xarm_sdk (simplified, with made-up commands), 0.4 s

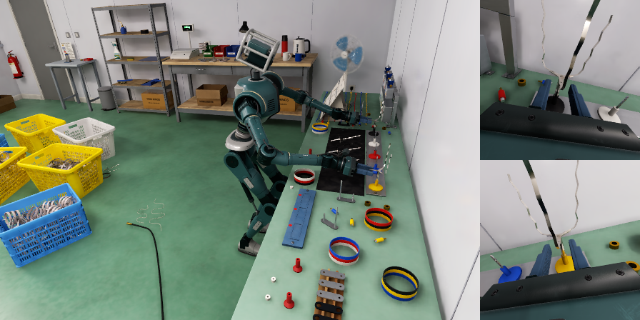R 685 -334 95, 99 -1 -15, -1 -100 0, 35. L 683 327 97, 99 1 -15, 1 -100 1, 35. Base. Camera 579 -1750 887, -32 82 -47, 94 34 -6
right.set_servo_cartesian([685.3, -334.2, 95.2, -178.9, -81.6, -1.5])
right.set_gripper_position(271)
left.set_servo_cartesian([682.8, 326.8, 96.6, 175.5, -81.1, 5.3])
left.set_gripper_position(271)
base.move(0.0, 0.0, 0.0)

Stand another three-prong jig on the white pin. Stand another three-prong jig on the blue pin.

right.set_servo_cartesian([598.4, -310.7, 104.9, -179.6, -74.4, -0.5])
left.set_servo_cartesian([599.5, 303.5, 107.0, 176.5, -73.6, 4.3])
